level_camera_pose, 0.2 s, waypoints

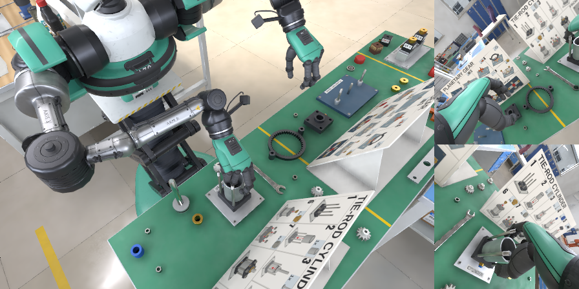R -2 623 354, -17 98 -14, 65 0 -76, 66, tips 14 6 124, 24 87 125, 6 87 125, -10 38 67, -21 39 57. L 193 514 608, 0 100 -1, -58 1 81, 40, tips 15 -20 124, 24 -74 125, 6 -74 125, -10 -40 66, -21 -39 60. Base. Camera 733, -6 80 60, 100 8 0
R499656339483598486565500424066t500500500i500500500m500500500r500500500l500500500 L548628402500600499442501581040t500500500i500500500m500500500r500500500l500500500 B500500500

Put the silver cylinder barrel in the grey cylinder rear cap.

R499655337483598487564501424066i500499500r500503505l501500501 L543629398500600500446500584040
